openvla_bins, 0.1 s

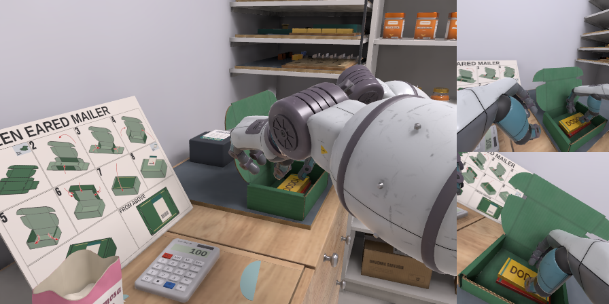R 160 45 956, -11 95 28, -88 -23 41, 30, tips 22 33 154, 30 83 155, 6 84 155. L 76 27 726, 22 57 79, 79 37 -49, 26, tips 21 -35 153, 30 -81 154, 6 -81 154. Base. Camera 422, 1 -95 -31

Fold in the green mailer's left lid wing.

128 128 128 124 128 128 55 128 128 128 128 128 128 128 128 128 125 130 132 136 124 119 56 128 128 128 128 128 128 128 128 128 128 128 128
